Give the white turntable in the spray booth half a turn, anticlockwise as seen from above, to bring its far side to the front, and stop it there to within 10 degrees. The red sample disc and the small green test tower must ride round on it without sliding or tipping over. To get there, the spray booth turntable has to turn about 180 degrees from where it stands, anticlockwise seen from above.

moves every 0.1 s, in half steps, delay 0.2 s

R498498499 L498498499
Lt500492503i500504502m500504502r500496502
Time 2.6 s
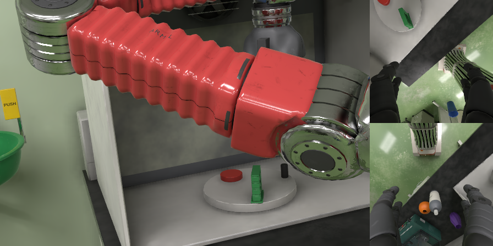C516 R626553468500600500412500548126t518426647i518574647m482574647r482426647e678506406 L531562463500600500588500452126t518574647i518426647m482426647r482574647e458514426

Lt500463510i500514506m500514506r500486506
Lt500431507i500537510m500537510r500463510
Lt500410489i500557507m500557507r500443507
Lt500424476i500545504m500545504r500455504
Lt500457479
R501496498 Lt500481488i500513499
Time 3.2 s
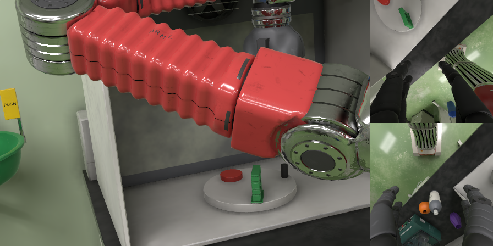C516 R625553468500600500412500548126t518426647i518574647m482574647r482426647e678506407 L531563463500600500588500452032t518506655i518458656m482458656r482542656e458514426

Lt499485489i500520498m500509498r500491498
Lt495496495i500527489m500517489r500483489
Lt489512502i500526472m500509473r500491473
Lt486520502i500521457m500501459r500499459
Lt488518501i500513461m500495462r500505462
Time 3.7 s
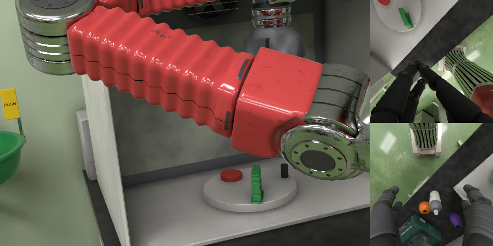C516 R626553468500600500412500548126t518426647i518574647m482574647r482426647e678506407 L531563463500600500588500452000t517478644i518470657m482492654r482508654e458514426

Lt495509500
L501498498t496506500i500496490m500497493r500503493
Li500498494m500498497r500502497
hold
L499500502502498501500t499500500i500500498
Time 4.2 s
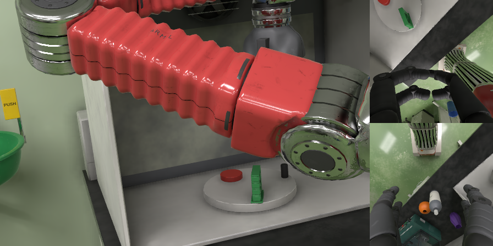C516 R626553468500600500412500548126t518426647i518574647m482574647r482426647e678506406 L531563463500600500588500452000t502498646i518488613m482490610r482510610e458514426

L498508503502494504500
L496518507506490506500t500499500i500501500
L496526511509486508500t500501502i500501499
L491536518511480509500t500500501
L487546525514476508500
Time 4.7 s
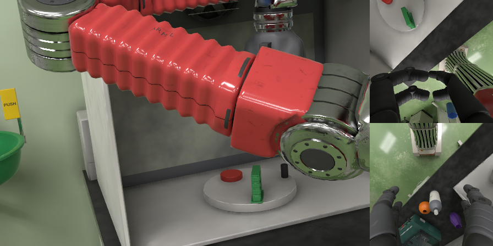C516 R626553468500600500412500548126t518426647i518574647m482574647r482426647e678506406 L530565464497600502590503456000t500500646i518488609m482489609r482511609e459513426

L479550532516472505500
R498498499 L468556537518470501500
L461554542519470495500e492496474
L454550545518470490500e490488462
L453542544516472484500
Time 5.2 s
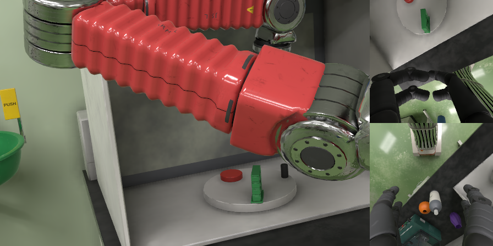C516 R626553468500600500412500548126t518426647i518574647m482574647r482426647e678506407 L526578472490599513597513479000t500500647i518489608m482489609r482511609e459513426

L449538542516472481500
L450532537516474481500
L452528537516474481500
L457524533516472481500
L461522530518472483500
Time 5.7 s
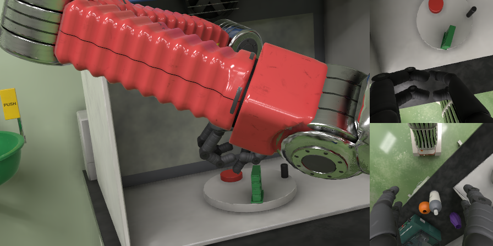C516 R625553468500600500412500548126t518426647i518574647m482574647r482426647e678506407 L513591484499597525600500507000t500500647i518489608m482489609r482511609e456510415

L465522528516472484500
L468520525515472486500
L472520523517472487500
L476520521519472488500
L478518517517472487500
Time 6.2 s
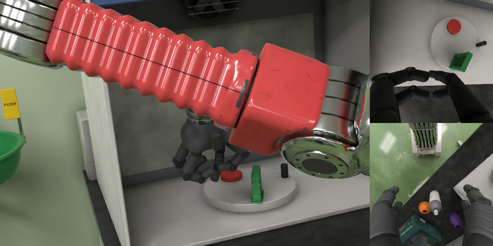C516 R625553468500600500412500548126t518426647i518574647m482574647r482426647e678506407 L503598493505592540593481531000t500500647i518489608m482489609r482511609e455510410

L483516513516474489500
L488512512513480494500
L490510508510484495500
L492506505508488495500
L496502502504494498500
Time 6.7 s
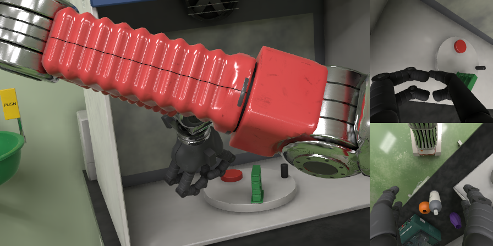C516 R625553468500600500412500548126t518426647i518574647m482574647r482426647e678506407 L498603498503584554581466548000t500500647i518489608m482489609r482511609e453515408

hold
hold
L498498499
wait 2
L497496498
hold
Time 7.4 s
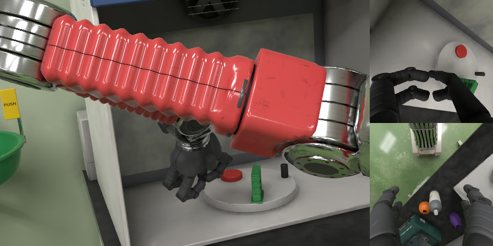C516 R625553468500600500412500548126t518426647i518574647m482574647r482426647e678506407 L497604500502582557577463551000t500500647i518489608m482489609r482511609e452517408

L499496497
hold
hold
L503500507504496498500
L507502516508492495500
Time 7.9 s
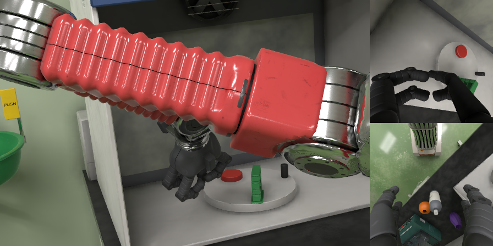C516 R625553468500600500412500548126t518426647i518574647m482574647r482426647e678506407 L496604499502582557577463551000t500500647i518489608m482489609r482511609e452516407

L509506524510488492500
L510510530511486490500
L514516534512486491500
L515520537513486489500
L514522534511488490500
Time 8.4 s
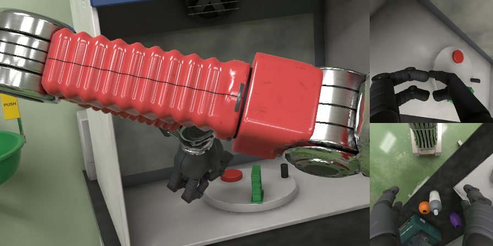C516 R625553468500600500412500548126t518426647i518574647m482574647r482426647e678506407 L498605505502578562571455555000t500500647i518489608m482489609r482511609e451522411

L513524529510490492500
L509524520508494495500
L504520512
L502514504
L498508499
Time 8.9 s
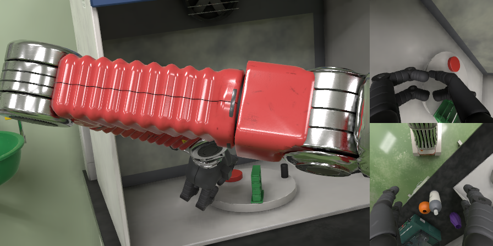C516 R625553468500600500412500548126t518426647i518574647m482574647r482426647e678506407 L502612513501572569561445557000t500500647i518489608m482489609r482511609e451532419

L500504493498500499500
L503502490497502498500t500499499
L507502485495504497500
L510502480495506497500t500498499
L515502474492508498500t500497499
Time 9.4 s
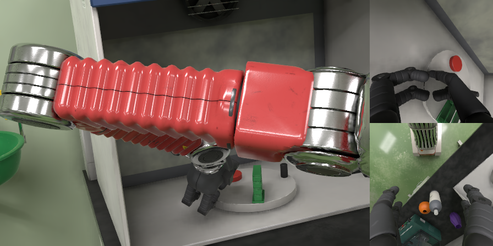C516 R626553468500600500412500548126t518426647i518574647m482574647r482426647e678506407 L503614513502572569561444556000t500501647i518489608m482489609r482511609e451532420

L521502473490510497500
L525502473491510495500
L527502474491510495500t501496499
L529502475490512497500
L530502478489512496500t500495498
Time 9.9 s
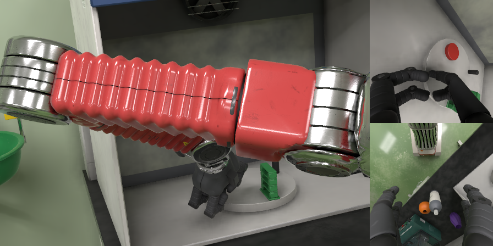C516 R626553468500600500412500548126t518426647i518574647m482574647r482426647e678506407 L508614507509576564563445555000t500502647i518489608m482489609r482511609e451530418

L532502482490512494500
L534502486491512495500t500494497
L537502489491512495500
L537502492491510495500t500494497
L538502495492510493500
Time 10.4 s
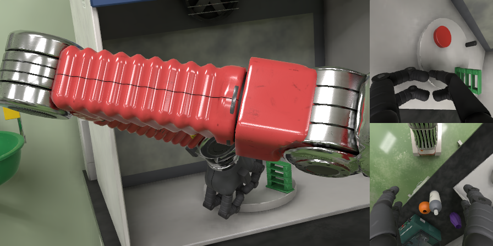C516 R626553468500600500412500548126t518426647i518574647m482574647r482426647e678506407 L516614502519580557566447552000t501501647i518489608m482489609r482511609e451529419

L537502497492512493500t499495498
L534504502492512493500
L532504505491510495500
L527504505493508496500
L521504503495508497500t499496498
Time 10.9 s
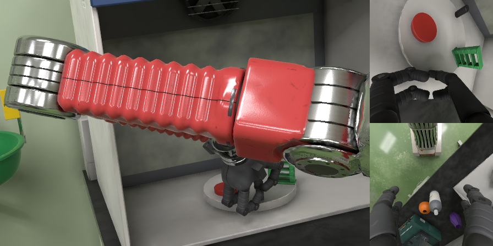C516 R625553468500600500412500548126t518426647i518574647m482574647r482426647e678506407 L527614502529581550568446549000t501499647i518489608m482489609r482511609e453531424

L513504501497506498500
L509504501497504498500
Lt499497498
Lt499497498
Lt500495498
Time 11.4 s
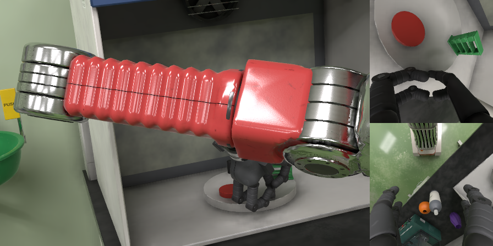C516 R626553468500600500412500548126t518426647i518574647m482574647r482426647e678506407 L532614504534582546569445547000t500499646i518489608m482489609r482511609e454533428

Lt500497499
Lt500495498
L500500496t500499499
L497494493t500500499
L489484487501496503500t500500499
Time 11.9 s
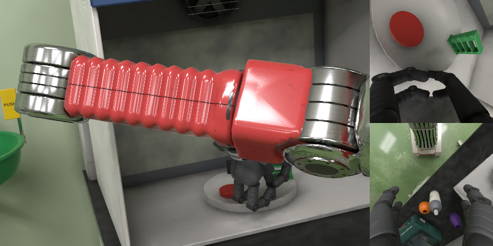C516 R626553468500600500412500548126t518426647i518574647m482574647r482426647e678506407 L532614504535582545569445547000t500498646i518489608m482489609r482511609e454533428

L477474479504492505500t500501500
L458476477506490506500t500501501
L441484481509486508500
L430490493511482509500t500501501
L423494507513480510500t500501501
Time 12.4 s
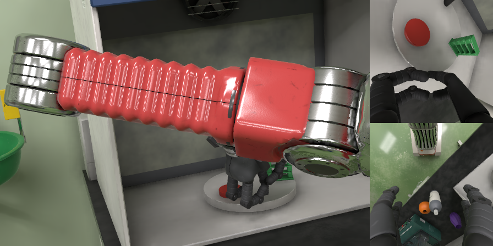C516 R626553468500600500412500548126t518426647i518574647m482574647r482426647e678506407 L527610500530582549569446549000t500498645i518489608m482489609r482511609e452528422

L429500525514478511500
L437504539514478511500
L451508547513482510500
L464512548512486507500
L483518536509490505500
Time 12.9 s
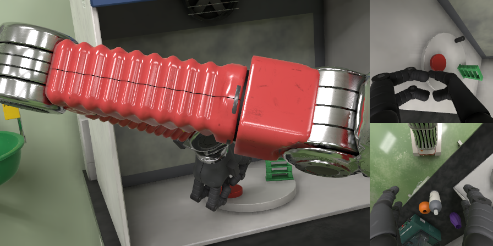C516 R625553468500600500412500548126t518426647i518574647m482574647r482426647e678506407 L507609505512577562564446555000t500500647i518489608m482489609r482511609e451526414

L494522522505494503500
L500518512
L501510503
L503508495
L505506491497502498500
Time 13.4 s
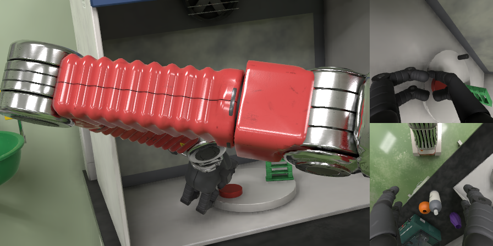C516 R625553468500600500412500548126t518426647i518574647m482574647r482426647e678506407 L502614514504573568562445556000t500500647i518489608m482489609r482511609e451532420

L509506485494504499500
L514506480492508498500
L517506475491510495500
L521506473491510495500
L525506473490510497500t500499499
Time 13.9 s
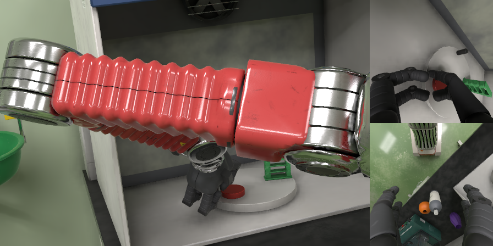C516 R626553468500600500412500548126t518426647i518574647m482574647r482426647e678506407 L504614511507575566562445556000t500500647i518489608m482489609r482511609e451530419

L529506475490510497500
L531506479490512494500
L533504480490512494500t500497499
L534504483491512495500t500496499
L536504487491512495500e501510510
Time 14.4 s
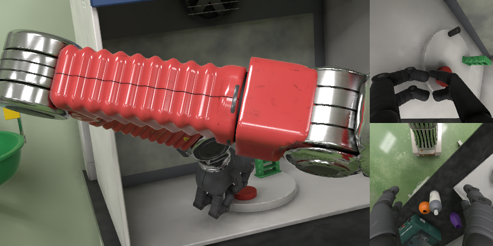C516 R626553468500600500412500548126t518426647i518574647m482574647r482426647e678506407 L511614504516579560565446553000t500502647i518489608m482489609r482511609e451528418

L537506489491510495500
L536506494491510495500t500496498
L534506497491512495500
L532506498492512493500
L528506500494508494500t500495498
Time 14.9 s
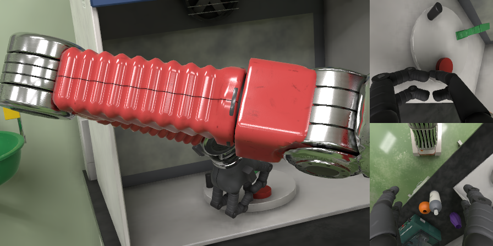C516 R626553468500600500412500548126t518426647i518574647m482574647r482426647e678507407 L521614501525581553568446550000t500501647i518489608m482489609r482511609e452529420

L521506501493506496500
L514506499t500494498
L510506499496504500500
hold
Lt499494497
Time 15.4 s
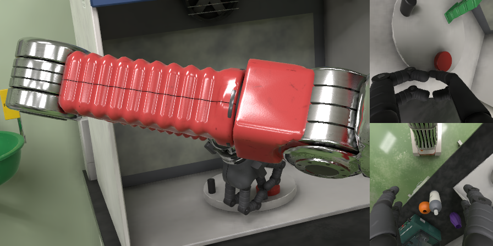C516 R626553468500600500412500548126t518426647i518574647m482574647r482426647e678507407 L527614502532582548569445548000t500501647i518489608m482489609r482511609e453531424

hold
hold
Lt500493497
Lt499494498
hold
L500500496498500499500
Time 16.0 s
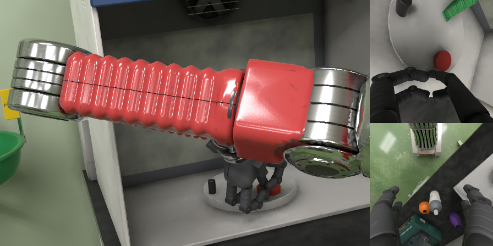C516 R626553468500600500412500548126t518426647i518574647m482574647r482426647e678507407 L528614503533582547569445547000t500500647i518489608m482489609r482511609e453531425

L499488497500498500500t500493496
L496474495t501492495
L493460489499500502500t501501500
L486456473496502502500t500505502
L475456459493500503500t500507503
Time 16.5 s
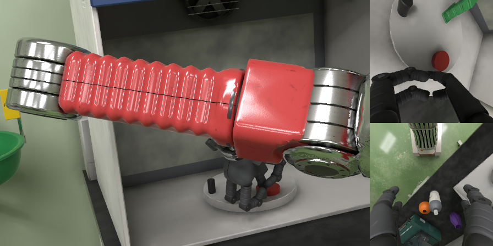C516 R625553468500600500412500548126t518426647i518574647m482574647r482426647e678507407 L528612502533582547569445548000t500495644i518489608m482489609r482511609e452530423

L466460447492500505500t500504502
L460466439492500505500
L462476440492500505500
L468484448492500505500
L475490459493502503500
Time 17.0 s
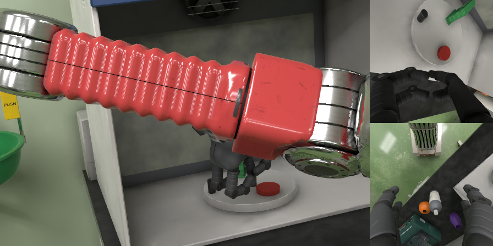C516 R625553468500600500412500548126t518426647i518574647m482574647r482426647e678507407 L520601491529585543571450551000t500500647i518489608m482489609r482511609e451519409

L481494470496502502500
L489496484497500501500
hold
L498498499
hold
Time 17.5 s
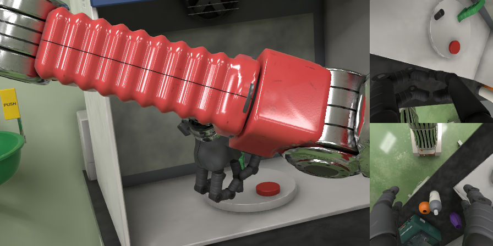C516 R625553468500600500412500548126t518426647i518574647m482574647r482426647e678507407 L514599481527588539572454552000t500500647i518489608m482489609r482511609e452513398

hold
hold
hold
hold
hold
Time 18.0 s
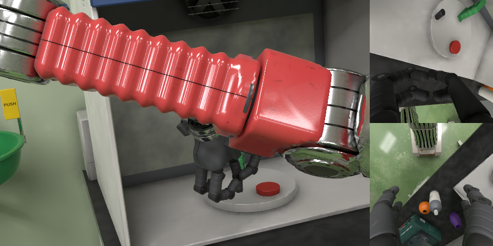C516 R625553468500600500412500548126t518426647i518574647m482574647r482426647e678507407 L514599481527588539572455552000t500500647i518489608m482489609r482511609e452513398

hold
hold
hold
hold
hold
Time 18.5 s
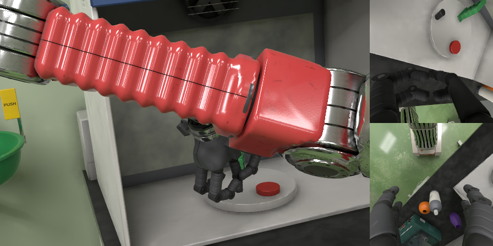C516 R625553468500600500412500548126t518426647i518574647m482574647r482426647e678507407 L514599481527588539572455552000t500500647i518489608m482489609r482511609e452513398

done
